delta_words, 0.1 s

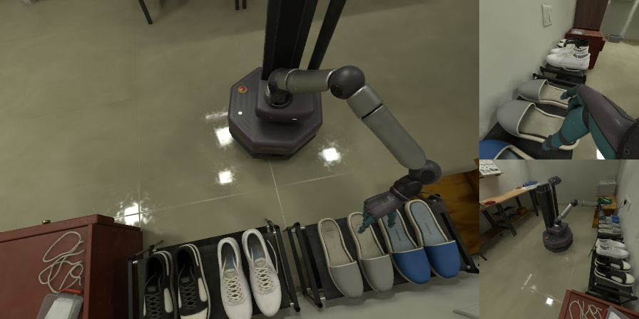R 437 824 65, 10 83 -54, -98 1 -18, 64, tips 15 -7 124, 15 100 125, 6 43 74, -10 41 66, -22 39 60. Base. Camera 1308, -3 93 36, 100 3 0

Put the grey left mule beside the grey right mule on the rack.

R left 8 up 19 away 42 open 1t500500500i500500500m500500500r500500500l500501500
